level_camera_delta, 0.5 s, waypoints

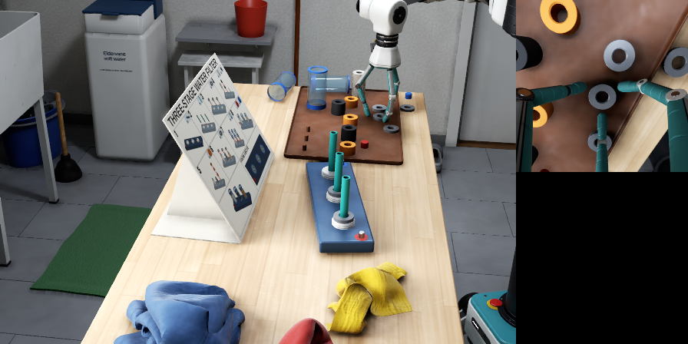R 348 804 1930, 0 100 0, 96 0 -27, 53, tips 0 -33 200, 29 16 200, -28 17 200. Base. Camera 1642, 0 46 89, 100 0 0

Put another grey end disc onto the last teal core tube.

R500503500500500500490t500505500i496498500m504497500 B500500500
